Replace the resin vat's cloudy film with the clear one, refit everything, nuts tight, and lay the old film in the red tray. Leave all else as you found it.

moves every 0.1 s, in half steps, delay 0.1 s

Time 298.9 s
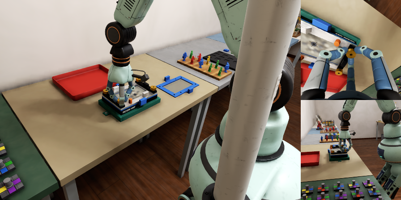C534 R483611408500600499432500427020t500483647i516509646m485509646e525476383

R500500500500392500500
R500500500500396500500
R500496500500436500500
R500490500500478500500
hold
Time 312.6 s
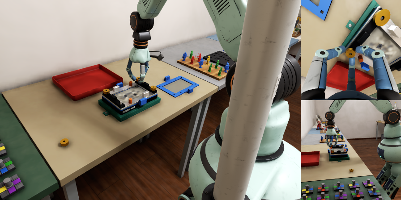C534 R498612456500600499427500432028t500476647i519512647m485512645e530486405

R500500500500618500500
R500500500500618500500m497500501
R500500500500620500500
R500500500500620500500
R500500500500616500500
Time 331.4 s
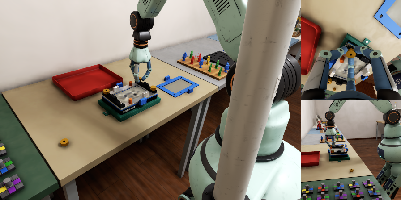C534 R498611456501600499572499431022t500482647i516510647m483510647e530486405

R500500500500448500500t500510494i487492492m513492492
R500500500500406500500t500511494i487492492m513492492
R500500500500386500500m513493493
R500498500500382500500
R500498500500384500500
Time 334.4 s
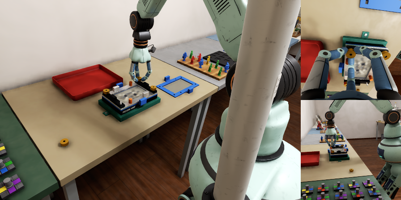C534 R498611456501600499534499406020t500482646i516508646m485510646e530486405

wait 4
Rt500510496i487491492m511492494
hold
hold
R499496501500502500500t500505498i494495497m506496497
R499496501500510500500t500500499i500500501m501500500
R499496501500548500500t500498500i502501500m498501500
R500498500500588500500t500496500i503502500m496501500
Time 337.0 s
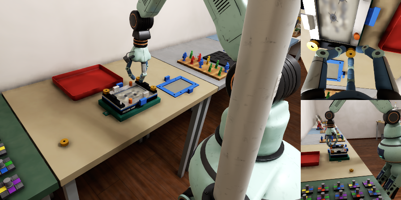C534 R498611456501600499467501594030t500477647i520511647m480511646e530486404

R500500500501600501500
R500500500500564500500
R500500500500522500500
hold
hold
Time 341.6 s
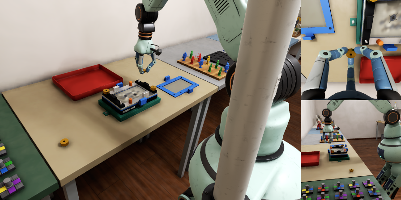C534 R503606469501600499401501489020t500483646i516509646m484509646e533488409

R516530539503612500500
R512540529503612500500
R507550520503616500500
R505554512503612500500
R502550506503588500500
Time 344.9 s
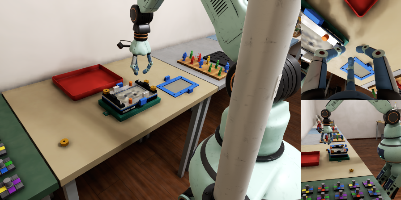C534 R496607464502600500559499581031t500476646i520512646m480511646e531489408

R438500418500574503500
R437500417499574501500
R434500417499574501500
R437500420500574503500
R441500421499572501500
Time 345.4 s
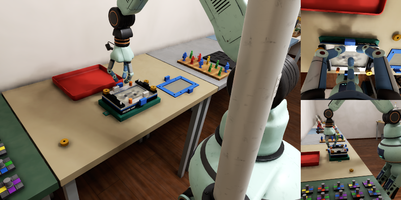C534 R479607442501600500597499524032t500476647i520512646m480512646e524484397

R445500426499568501500
R454500439499556501500
R466500455499540501500
R483500478499520501500
hold
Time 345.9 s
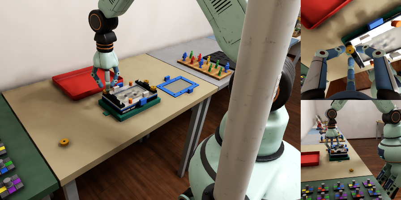C534 R466607425501600500596499474032t500476647i520512646m480512646e518484390

R500500500500502500500
hold
hold
hold
hold
R500512503500506500500t500503499i498499499m502499499
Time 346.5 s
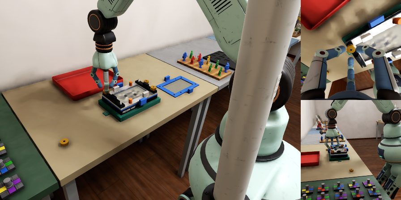C534 R466607425501600500596499472032t500476647i520512646m480512646e518484389

R500522503500512500500t500506498i493496498m507496498
R500524503500510500500t500502499i498499499m502499499
R500520500t500498501i502501501m498501501
R500512500t500497501
hold
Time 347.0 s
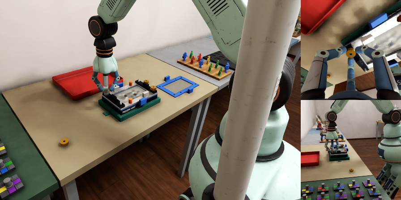C534 R466612425501600500594499466028t500478646i519511646m482511646e516486391

hold
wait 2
R500500500500498500500t500504500i496498500m504498500
hold
R499500499500498500500t500504500i496498500m504498500
R499500499500496500500t500504500i496498500m504498500
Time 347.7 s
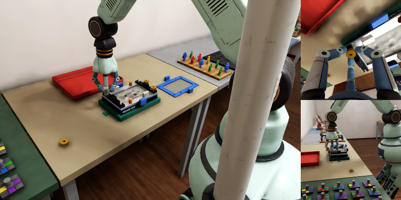C534 R466612426501600500594499467024t500480646i517510646m483510647e516486391

Rt500505500i501500500m499500500
R500500500500490500500t500502499i496498498m503498498
R500502500500448500500t500506497i490494495m510494495
R500502500500406500500t500511494i484490491m516491491
R500500500500388500500t500512494i484489491m517491491
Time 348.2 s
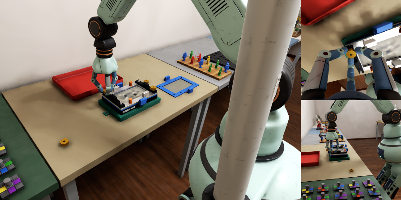C534 R466612426501600500600499495021t500483646i516510646m484509646e516486391

R500500500500384500500
R500498500500384500500
R500498500500382500500
R500500500500382500500
R500500500500382500500
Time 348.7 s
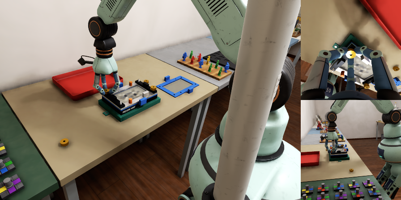C534 R466612425501600500549500587020t500483646i515509646m484509646e516486391

R500498500500384500500
R500498500500384500500
R500500500500384500500
R500500500500384500500
R499498501500382500500
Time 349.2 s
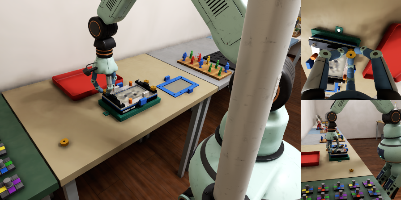C534 R466612425501600500444501583020t500483646i515509646m484508646e516486391

R499498501500384500500i486490492m517493491
R500500500500384500500
R500498500500382500500
R500498500500382500500
R500500500500384500500
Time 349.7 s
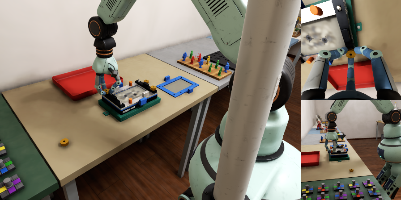C534 R466612425501600499401501486020t500482646i516509646m485509646e516486391

R500498500500384500500
R500498500500382500500
R500500500500382500500
R499498499500384500500
R499498499500384500500
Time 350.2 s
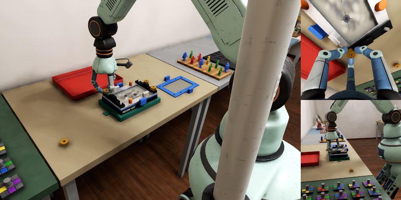C534 R466612426501600499469500405020t500483646i516509646m485509646e516486391

R500500500501384501500
R500498500501384501500
R500498500500392500500
R500500500500430500500i485492492m516492492
hold
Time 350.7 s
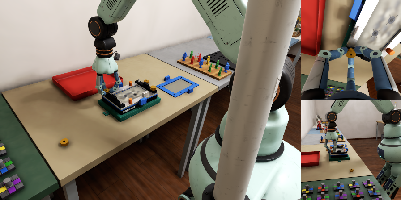C534 R466612426501600500565499424020t500483646i516509646m485509646e516486391

hold
hold
R500498500t500506497i492495496m508496496
R500498500500510500500t500499500i499500500m501500500
R499498499500552500500t500498500i502501500m498501500
R500498500500596500500t500496500i503502500m497502500
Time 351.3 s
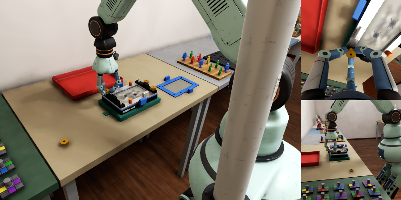C534 R466612426500600500562500422022t500481646i517510647m484510647e516486391

R500500500500614500500
R500500500499618499500
R500500500499618499500t500499500m498500500
R499500501500618500500t500499500i501500500m498500500
R500500500500616500500
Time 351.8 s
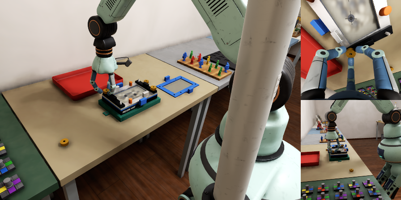C534 R466612426501600500450500413029t500478646i519511646m481511646e516486391

R500500500500618500500
R500500500500618500500
R500500500500618500500
R500500500500616500500
R500500500500618500500
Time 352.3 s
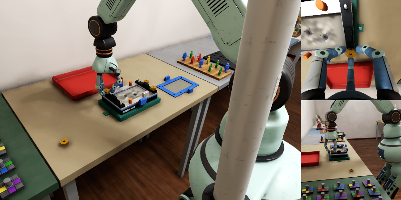C534 R466612425501600499400501496030t500477646i520511646m480511646e516486391

R500500500500618500500
R500500500500618500500
R500500500500620500500
R500500500500618500500
R500500500500618500500
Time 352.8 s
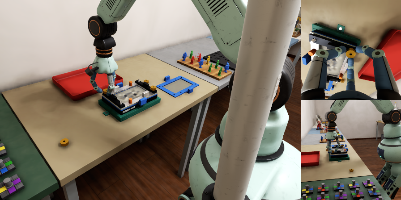C534 R466612425501600499454501589030t500477646i520511646m480511646e516486391

R500500500500616500500
R500500500500618500500
R500500500500618500500
R500500500500618500500
R500500500500618500500
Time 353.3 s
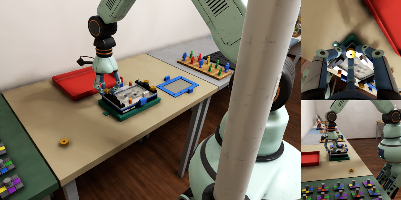C534 R466612425501600499559500580030t500477646i520511646m480511646e516486391

R500500500500616500500
R500500500500618500500
R500500500500618500500
R500500500500610500500m500501500
R500500500500568500500
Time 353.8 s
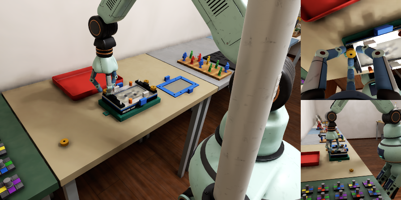C534 R466612426500600499598499482030t500477646i520511646m480511646e516486391

hold
hold
R500500500500500500500
Rt500504500i496498500m504497500
R500502500
R500502500501498499500t500504500i496498500
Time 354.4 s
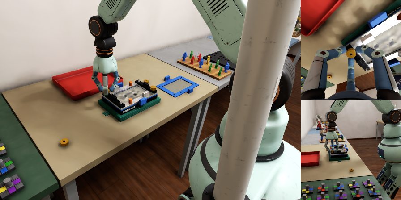C534 R466612426500600499593499463026t500479646i518510647m482511646e516486391

R500500500501496499500t500504500i496498500
R500500500500496500500t500501500i499499499
R500500500500496500500t500504498i494496497m507496497
R500502500500488500500t500506497i490494495m511494495
R500500500500448500500
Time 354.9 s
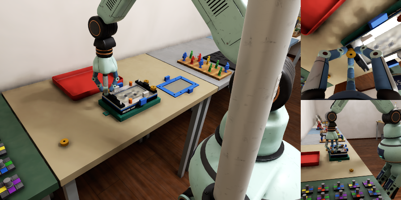C534 R466612426501600500594499467021t500482646i516509646m483509646e516486391

R500500500500406500500
R500500500500388500500t500506497i491494495
R500500500500384500500t500507496i490493494m512495494
R500500500500384500500t500509496i488493493m513494493
R500500500499382501500m514494493
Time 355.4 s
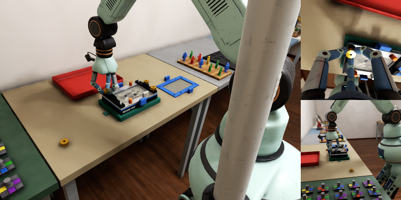C534 R466612425501600500584499555020t500482646i515509646m484508646e516486391

R500498500499382501500
R500498500500382500500i488492493
R500500500500382500500i488492494
R500498500500382500500
R500498500500384500500
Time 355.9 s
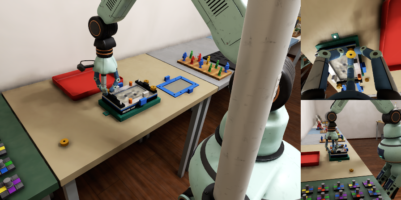C534 R466612426501600499488501599020t500482646i515509646m484508646e516486391

R499500499500382500500
R499500499500382500500
R500498500499382501500
R500498500500384500500
R499500499500382500500
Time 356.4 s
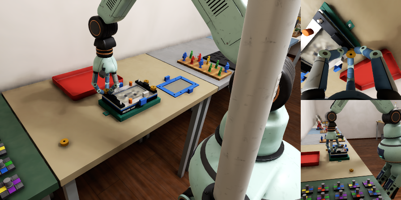C534 R466612426501600499405501532020t500482646i516509646m484509646e516486391

R499498499500384500500
R500498500500382500500
R500500500500382500500
R500500500500384500500
R500498500500382500500
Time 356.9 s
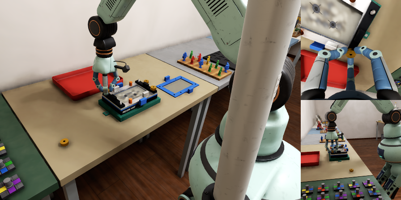C534 R466612426501600499429500429020t500482646i515509646m484508646e516486391

R500498500500382500500m514495494
R500500500501382501500
R500500500501384501500
R500498500500382500500
R500498500500390500500
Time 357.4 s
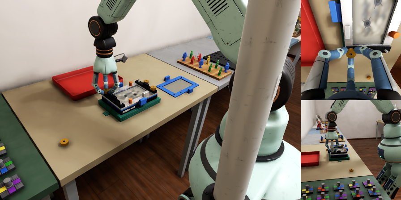C534 R466612425501600500532500405020t500482646i516509646m484509646e516486391

R500500500500434500500
R500500500500476500500
Rt500507497i490493495m511496495
Rt500506498i492494496m509497496
Rt500504498i494496497m507498497
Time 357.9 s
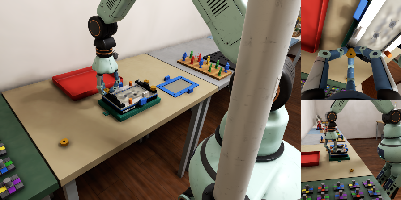C534 R466612425501600499568499426020t500482646i516509646m484509646e516486391

R500498500t500502499i498499499m502499499
R500498500500510500500t500499500i500501500m499500500
R500498500500552500500t500497500i502501500m497501500
R500500500500594500500t500497500i502502500m497501500
R500500500500614500500
R500500500500616500500m499501500
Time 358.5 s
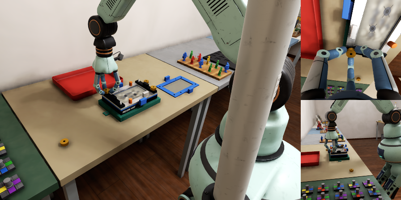C534 R466611426501600500535499406026t500479646i518510647m482510646e516486391

R500500500500616500500i501501500m499501500
R500500500500618500500t500499500
R500500500499618499500
R500500500499616499500i501500500
R500500500500616500500t500499500
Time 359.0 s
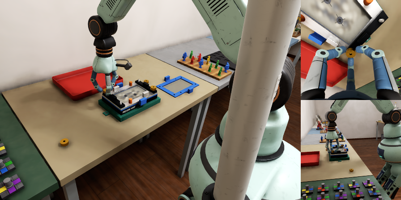C534 R466611425501600499431500428029t500478646i519511647m480511646e516486391

R500500500500616500500
R500500500500618500500
R500500500500618500500
R500500500500616500500
R500500500500618500500
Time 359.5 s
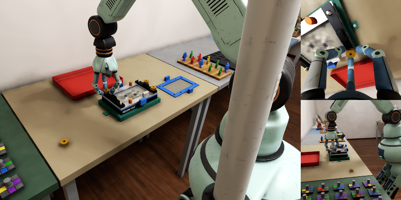C534 R466611425501600499405501530030t500477646i520511647m480511647e516486391

R500500500500616500500
R500500500500616500500
R500500500500618500500
R500500500500618500500
R500500500500616500500
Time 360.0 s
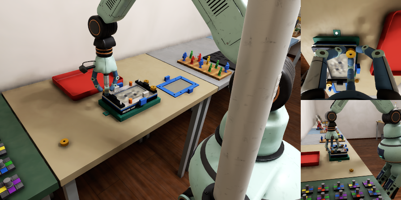C534 R466611425501600499486501599030t500477646i520511647m480511647e516486391

R500500500500618500500
R500500500500620500500
R500500500500616500500
R500500500500618500500
R500500500500618500500
